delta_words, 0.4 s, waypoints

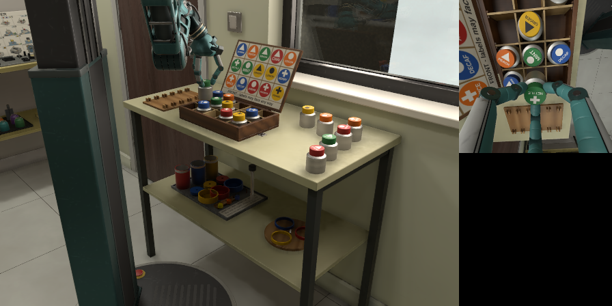R -90 385 1434, 0 100 0, -99 0 -14, 32, tips 0 -24 152, 20 12 152, -21 12 152. Base. Camera 498, -1 42 91, 100 1 0

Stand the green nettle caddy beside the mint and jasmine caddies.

R right 1 down 19 near 1 close 15t500511496i486492493m513493494 B500500500
